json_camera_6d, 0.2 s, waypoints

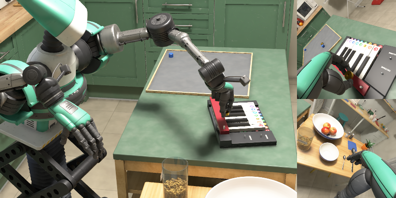R -176 122 1298, 5 89 46, 89 17 -42, 96, tips 15 -12 123, 21 106 124, 4 106 125, -13 107 122, -28 104 102. L 260 43 1676, 4 89 46, -43 43 -79, 17, tips 15 -32 124, 24 -64 125, 6 -63 125, -10 -43 56, -22 -42 51. Base. Camera 915, -4 -89 -46
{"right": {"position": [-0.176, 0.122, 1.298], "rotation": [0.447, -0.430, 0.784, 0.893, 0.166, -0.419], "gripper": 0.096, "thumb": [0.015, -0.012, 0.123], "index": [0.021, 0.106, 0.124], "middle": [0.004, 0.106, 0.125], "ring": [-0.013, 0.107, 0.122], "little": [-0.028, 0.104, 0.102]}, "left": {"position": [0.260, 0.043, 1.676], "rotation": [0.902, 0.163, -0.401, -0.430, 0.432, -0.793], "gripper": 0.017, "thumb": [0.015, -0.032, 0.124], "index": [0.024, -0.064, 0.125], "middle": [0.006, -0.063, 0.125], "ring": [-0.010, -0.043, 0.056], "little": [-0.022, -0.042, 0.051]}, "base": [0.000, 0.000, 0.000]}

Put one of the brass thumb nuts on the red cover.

{"right": {"position": [-0.176, 0.122, 1.299], "rotation": [0.447, -0.432, 0.783, 0.893, 0.166, -0.418], "gripper": 0.096, "thumb": [0.015, -0.012, 0.123], "index": [0.021, 0.106, 0.124], "middle": [0.004, 0.106, 0.125], "ring": [-0.013, 0.107, 0.122], "little": [-0.028, 0.104, 0.102]}, "left": {"position": [0.253, 0.056, 1.655], "rotation": [0.932, 0.124, -0.340, -0.359, 0.437, -0.825], "gripper": 0.002, "thumb": [0.017, -0.054, 0.115], "index": [0.022, -0.051, 0.121], "middle": [0.006, -0.053, 0.121], "ring": [-0.010, -0.043, 0.056], "little": [-0.022, -0.042, 0.051]}, "base": [0.000, 0.000, 0.000]}
